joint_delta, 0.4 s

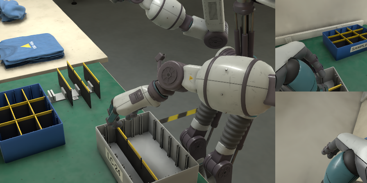R joints -16 8 42 140 47 -29 76, 438 -477 382, 91 42 6, 42 -91 0, 119, tips 21 -14 152, 30 130 154, 6 130 155. L joints 64 66 -82 128 32 -42 85, 527 138 156, -4 -45 -89, -100 6 1, 16, tips 22 -40 152, 30 -77 153, 6 -76 152. Torso joints 549. Camera 888 953 812, -38 -76 -53, -89 45 0

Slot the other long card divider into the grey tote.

R499500501501500500500500t500500500 L515391512519467372559506t500502500i500497502m499496502
